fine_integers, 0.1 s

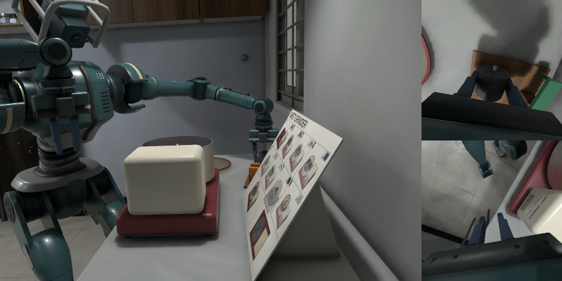R 325 -179 229, -1 1 -100, 26 97 1, 26. L 426 549 35, 1 -1 -100, 91 42 0, 57. Base. Camera 1026 -546 379, -61 77 -20, 79 61 -5
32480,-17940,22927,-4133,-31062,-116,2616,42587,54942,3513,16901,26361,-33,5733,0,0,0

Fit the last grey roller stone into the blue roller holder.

32485,-17944,22926,-4132,-31062,-115,2616,42587,54942,4213,16899,26357,-27,4331,9,-16,-1
